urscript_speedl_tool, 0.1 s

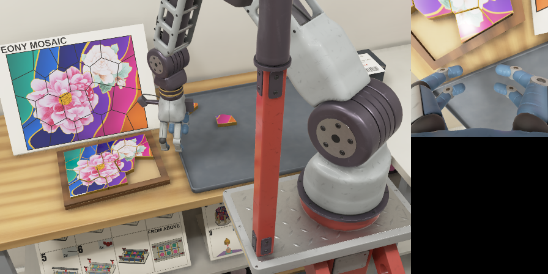R -111 847 1034, 0 100 0, 14 0 99, 54, tips 18 -35 134, 18 35 134, -18 34 134, -18 -35 134. Base. Camera 903, -2 63 78, 100 4 0

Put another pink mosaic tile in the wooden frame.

speedl(in_tool([-0.096, 0.223, 0.004, 0.07, -0.02, -1.47]), a=5)
rq_move(145)
set_thumb([0.000, 0.000, 0.000])
set_index([0.000, 0.000, 0.000])
set_middle([0.000, 0.000, 0.000])
set_ring([0.000, 0.000, 0.000])
set_base([0.000, 0.000, 0.00])
